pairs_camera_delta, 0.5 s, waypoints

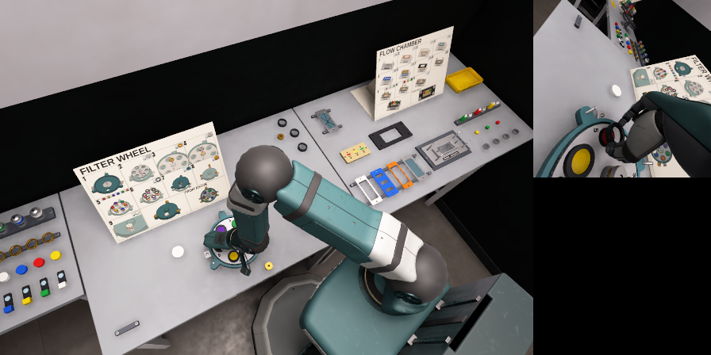R -156 220 1050, -5 30 95, -98 -20 1, 21, tips 15 22 124, 15 72 126, 6 44 66. Base. Camera 1943, 9 -47 -88

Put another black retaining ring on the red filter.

position x=-2 y=+7 z=+17 rotation rx=+0.1 ry=-0.2 rz=-0.5 grip=-15 thumb thumb_x=+0 thumb_y=+2 thumb_z=-1 index index_x=+0 index_y=-2 index_z=-1 middle middle_x=+0 middle_y=+0 middle_z=+0 | base forward=+0 left=+0 turn_left=+0.0
